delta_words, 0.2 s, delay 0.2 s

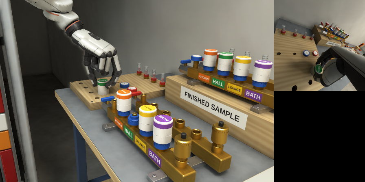R -120 269 828, 1 100 0, 98 -1 -18, 31, tips 21 40 176, 34 93 178, 8 91 177, -14 61 80, -31 59 73. Base. Camera 1202, 1 34 94, 100 -2 0

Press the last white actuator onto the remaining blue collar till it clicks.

R down 3 near 1 tipaway 0 open 6t500498500i500504500m500504500r500499500l501500500 B500500500
